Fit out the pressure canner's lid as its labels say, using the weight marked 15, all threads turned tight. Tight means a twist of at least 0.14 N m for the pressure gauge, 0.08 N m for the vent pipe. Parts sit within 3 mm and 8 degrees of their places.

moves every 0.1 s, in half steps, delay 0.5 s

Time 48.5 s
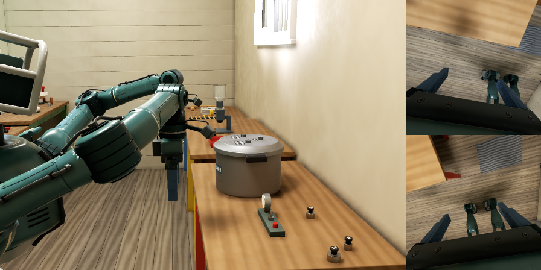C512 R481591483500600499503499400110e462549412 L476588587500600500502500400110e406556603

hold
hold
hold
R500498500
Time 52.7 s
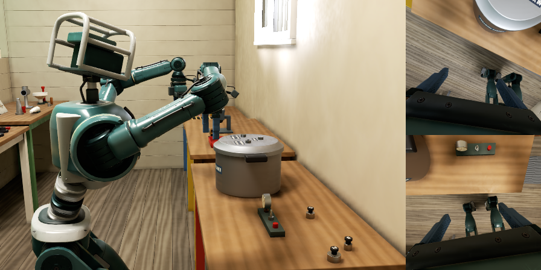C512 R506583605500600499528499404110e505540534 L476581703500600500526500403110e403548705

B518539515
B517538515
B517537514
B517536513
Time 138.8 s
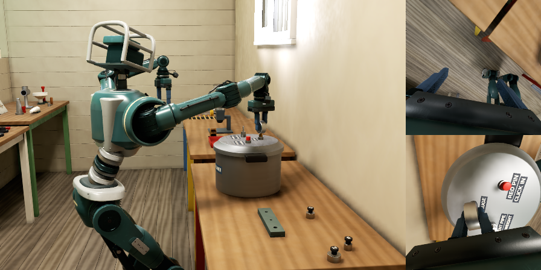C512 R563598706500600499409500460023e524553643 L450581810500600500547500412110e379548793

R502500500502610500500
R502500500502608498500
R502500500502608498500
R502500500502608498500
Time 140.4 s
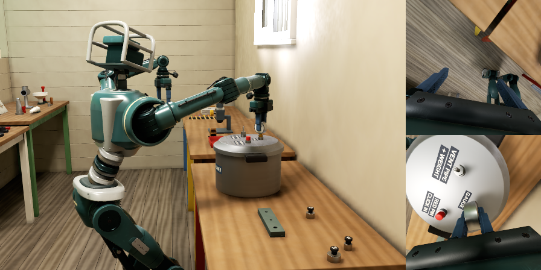C512 R564599706500600500572500569023e523549643 L450581810500600500547500412110e379548793

R502500500500502500519
hold
hold
R500500500
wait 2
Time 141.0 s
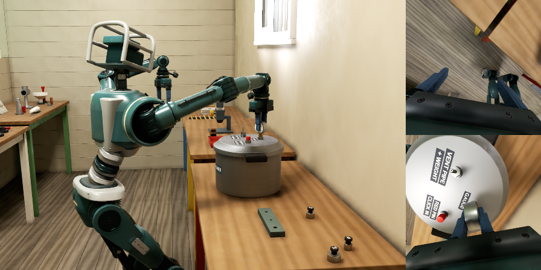C512 R563599706500600500576500566023e522548643 L450581810500600500547500412110e379548793

R500482500
R500460500
R500438498
R501430494500498498520
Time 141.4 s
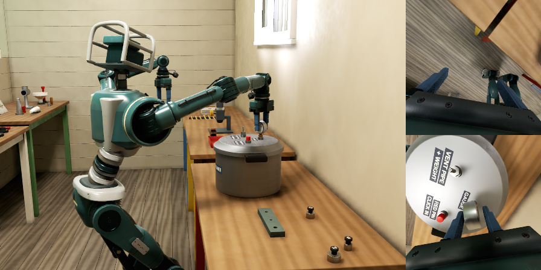C512 R564598706500600500576500565042e522548643 L450581810500600500547500412110e379548793

R503442477
R508464455498498498500
R516494427495498497500
R520516407495498495500
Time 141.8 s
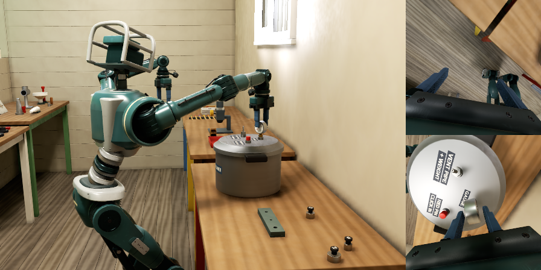C512 R564593706500600500576501565042e521546644 L450581810500600500547500412110e379548793

R520532399495496495500
R519538397492494494500
R520544399490494492500
R518546401490494492500e498508418
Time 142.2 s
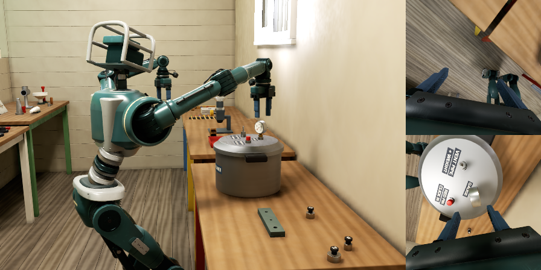C512 R565582699501600499575500566062e520541642 L450581810500600500547500412110e379548793

R518550401490494492500e494512421
R520550399490494490500e493516424
R520548401490494490500e489520427
R520548401490494492500
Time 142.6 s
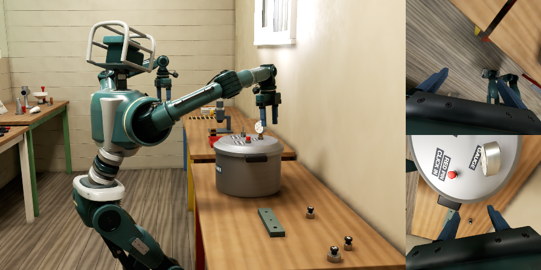C512 R569589677506600494573500568062e523541621 L450581810500600500547500412110e379548793

R518550401492494492500e487540427
R520550401491494490500e486544429
R520548401491494490500e480542433
R520546401490492490500e477546436
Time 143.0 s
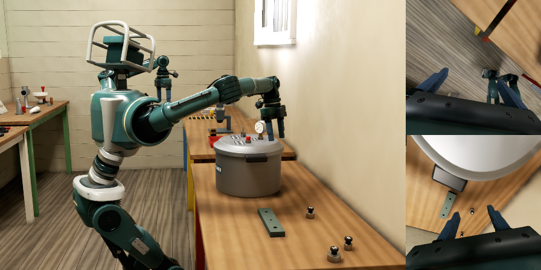C512 R573599658513598488570500571062e522544604 L450581810500600500547500412110e379548793

R520546401490494490500
R520546401491494490500
R520544399491494490500
R520542399491494490500
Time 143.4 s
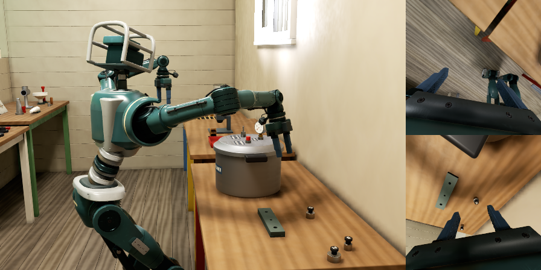C512 R577609637520596482567500574062e519552588 L450581810500600500547500412110e379548793

R520540399491494490500
R520540399491494490500
R521538397491494490500
R522538399491494490500
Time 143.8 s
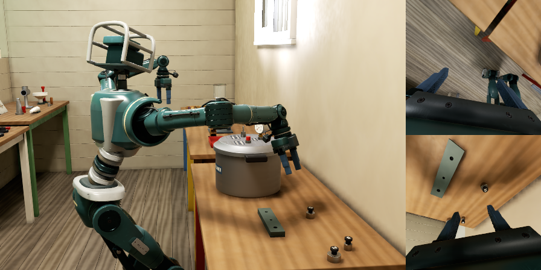C512 R582620613529593477562500578062e513561575 L450581810500600500547500412110e379548793

R520536399493494487500
R519536397493494487500
R519536397493494489500
R521536397493494489500
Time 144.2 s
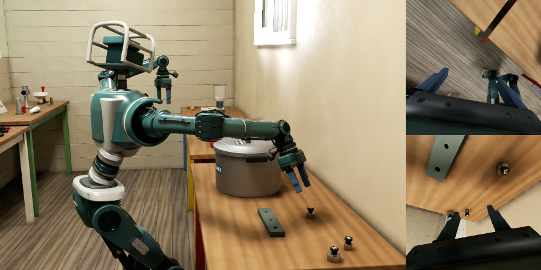C512 R586629591537589472559500581062e505568565 L450581810500600500547500412110e379548793

R520536399493494489500
R519534403493494489500
R518530416494496491500
R515526431494496493500
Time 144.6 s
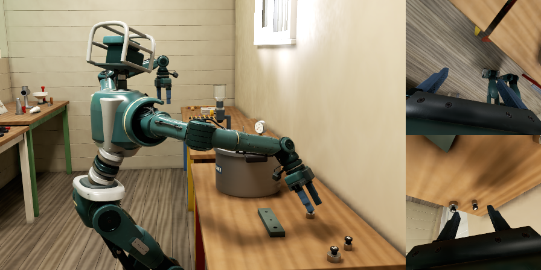C512 R591637568546584470555500583062e498574559 L450581810500600500547500412110e379548793

R510522455
R504518472
R504510489500500498500
R502504498
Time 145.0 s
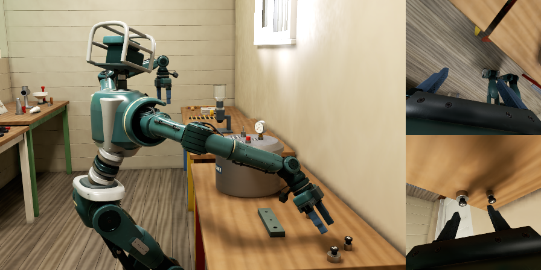C512 R595645547553579468552500586062e496576557 L450581810500600500547500412110e379548793

hold
hold
hold
hold
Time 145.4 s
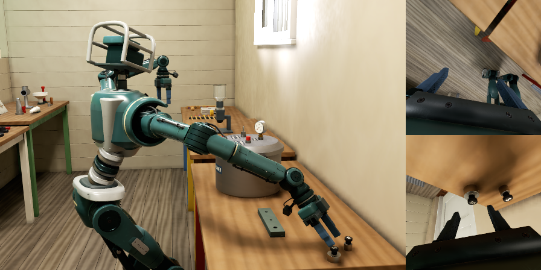C512 R597650538555577468550500587062e498576559 L450581810500600500547500412110e379548793

hold
R502514502
R505532503
R504544501
R502548502e521518518 Le500500500
R500542500e516520515
R500530500e509516510
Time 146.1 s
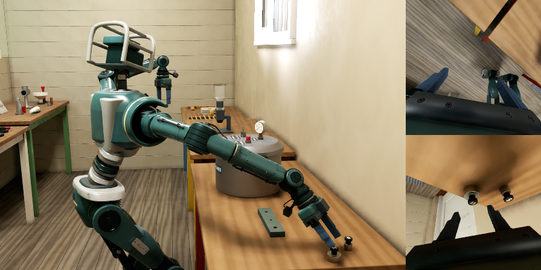C512 R597650538556576468550500587062e498576559 L450581810500600500547500412110e379548793

R500512502e505504505
Re500502500
R500500500
R500502498500500500460
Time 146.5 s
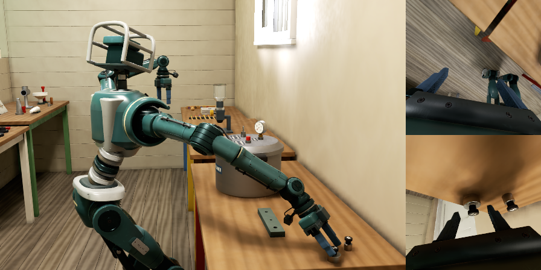C512 R598658539556576468550500587062e503578563 L450581810500600500547500412110e379548793

R500500500500500500460
R500500502500500500460
R500500500500500500460
R500500500500500500460
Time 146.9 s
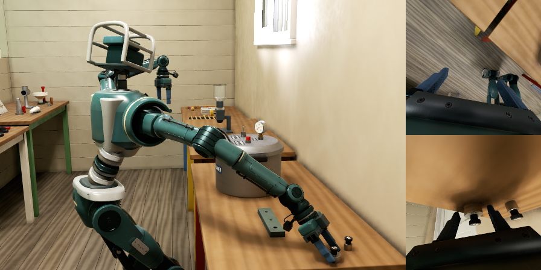C512 R598662539556576468550500586062e504580564 L450581810500600500547500412110e379548793

hold
hold
hold
R500488502
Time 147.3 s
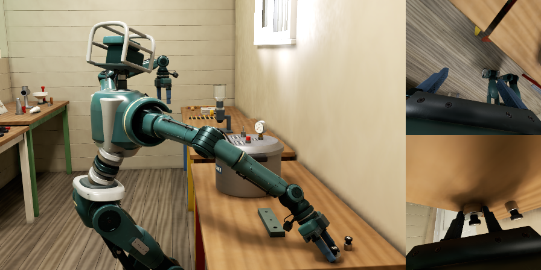C512 R598663539556576468550500586040e504580564 L450581810500600500547500412110e379548793

R498476509
R492464527500498500500
R487456550500496500500
R483446570500494500500
R480440583500494500500
R479438589500492500500
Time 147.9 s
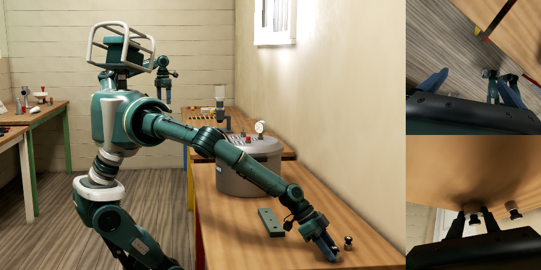C512 R598662539556576468550500586039e504580564 L450581810500600500547500412110e379548793

R480440593502490500500
R478442593502488502500
R478442593500486502500
R478442593500486500500
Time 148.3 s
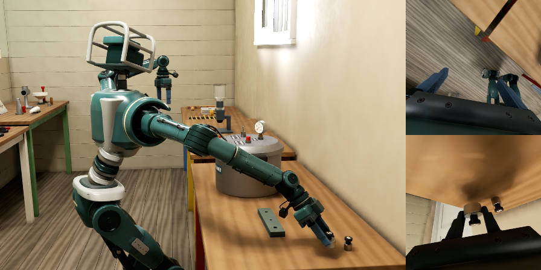C512 R595652548557576469548500588039e497577558 L450581810500600500547500412110e379548793

R478444593500486500500
R479444595500486500500
R477444596500486502500
R477446596500486502500
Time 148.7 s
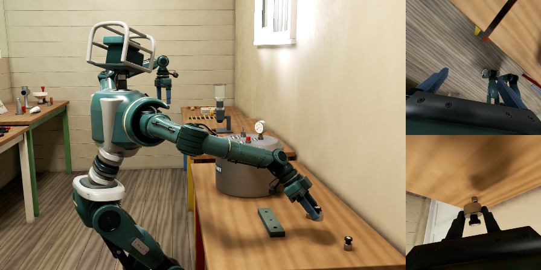C512 R591639568559576473542500591039e491576555 L450581810500600500547500412110e379548793

R477446598500486500500
R477446596500486500500
R477446596500486500500e537482526
R479448595500486500500e540476532 Le498496498
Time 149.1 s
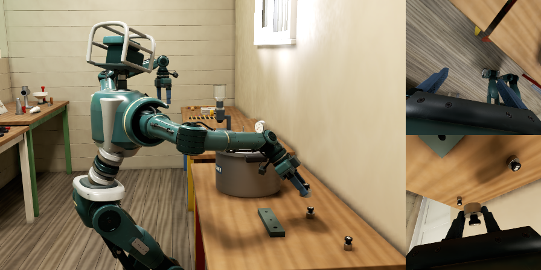C512 R586626588561576479532500595039e492575555 L450581810500600500547500412110e379548793

R477448598502486500500e541474538
R477450596500486500500
R475450598500488500500
R476452600500486500500
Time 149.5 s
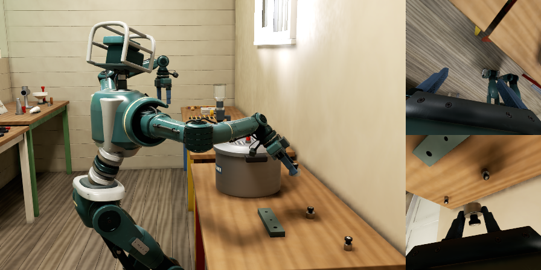C512 R581615608563576485522500598039e498574559 L450581810500600500547500412110e379548793

R476452600500486500500
R475454598500486500500e539462563
R476456600502486502500e536462568
R474458602502486500500e533464572
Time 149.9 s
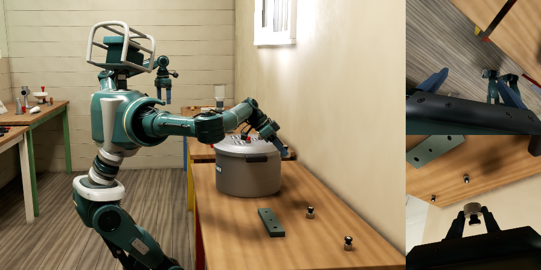C512 R576603629564576492512500599039e506569566 L450581810500600500547500412110e379548793

R474462602500486500500e530466577
R474464602500486500500e525466581
R473466605500486500500e520470579
R473470605500486500500e515472585
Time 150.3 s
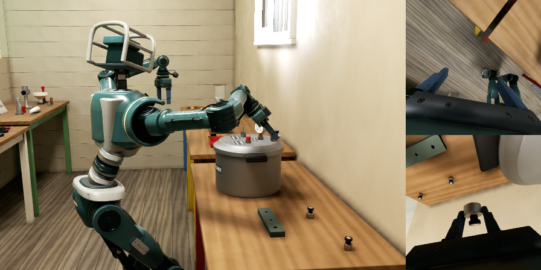C512 R570593650565576498502501600039e516562579 L450581810500600500547500412110e379547793

R473474605502486500500e509472586
R473480607502486500500
R473488607500488500500
R473498607500488500500
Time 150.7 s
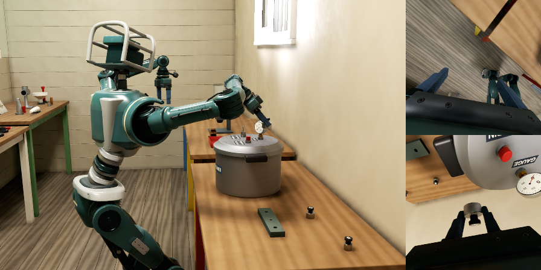C512 R565585673564577505491501600039e523554596 L450581810500600500547500412110e379548793

R472508603502488498500
R476520585502492498500
R484530563500494500500
R490532537
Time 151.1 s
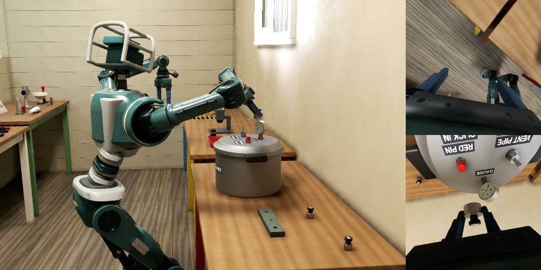C512 R559579695563577512481500598039e525548614 L450581810500600500547500412110e379548793

R496526517502496500500
R497516505
hold
R500500500
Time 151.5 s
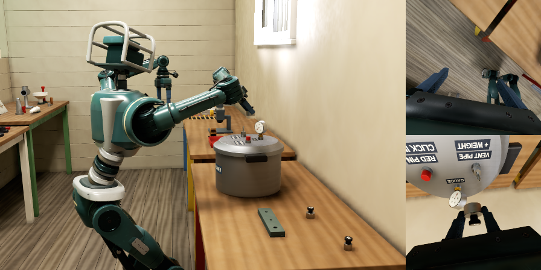C512 R554581717563576516474501597039e525548633 L450581810500600500547500412110e379548793

hold
hold
hold
hold
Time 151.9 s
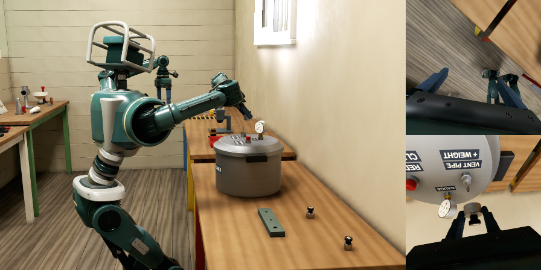C512 R552587722562576518472500596039e525551637 L450581810500600500547500412110e379548793

R491502496
R480506494
R476514493
R477520491
R486520493
R493516497
R498510500
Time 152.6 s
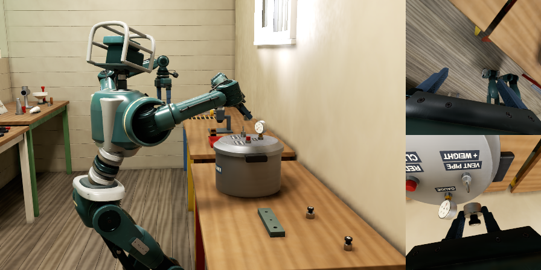C512 R552587722562576518471500596039e525551637 L450581810500600500547500412110e379548793

hold
hold
hold
R500502500
